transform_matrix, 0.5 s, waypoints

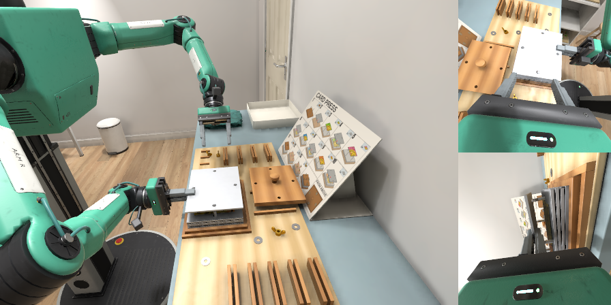R 455 -174 894, 100 0 -1, -1 1 -100, 4. L 538 -13 978, 0 -69 -72, -100 0 0, 75. Base. Camera 575 -731 1360, 0 86 -51, 100 -5 -7
right matrix: 0.000 -0.006 1.000 0.455 -1.000 0.007 0.000 -0.174 -0.007 -1.000 -0.006 0.894; gripper: 0.004
left matrix: 0.000 -1.000 -0.001 0.538 -0.720 0.001 -0.694 -0.013 0.694 0.001 -0.720 0.978; gripper: 0.075
base: 0.000 0.000 0.000

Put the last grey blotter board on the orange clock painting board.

right matrix: 0.000 -0.062 0.998 0.455 -1.000 0.003 0.000 -0.174 -0.003 -0.998 -0.062 0.886; gripper: 0.000
